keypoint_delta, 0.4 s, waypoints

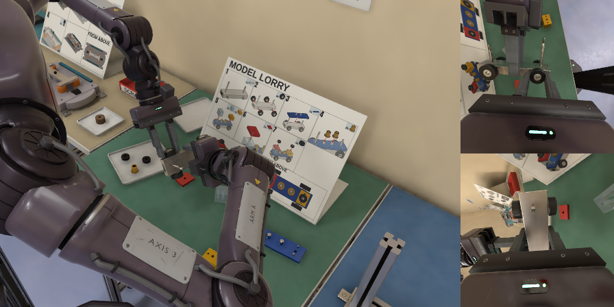R -70 676 739, -50 50 70, 29 87 -41, 44. L -126 651 735, 29 86 -41, -81 -1 -59, 31. Base. Camera 807, 3 67 75, 100 -4 0

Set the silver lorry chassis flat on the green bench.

R501501499502509495498491504 L499498500490500491514500509 B500500500
